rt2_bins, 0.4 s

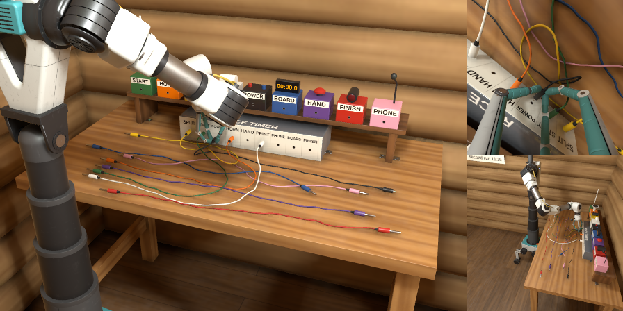R 604 -158 43, 24 -2 -97, -28 96 -8, 7, tips 0 -15 199, 4 4 196, -8 5 197. Base. Camera -824 -962 856, 79 40 -47, 45 -90 -1

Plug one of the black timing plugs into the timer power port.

0 135 129 128 127 126 134 255 128 128 128 128 128 128 128 128 128 128 128 128
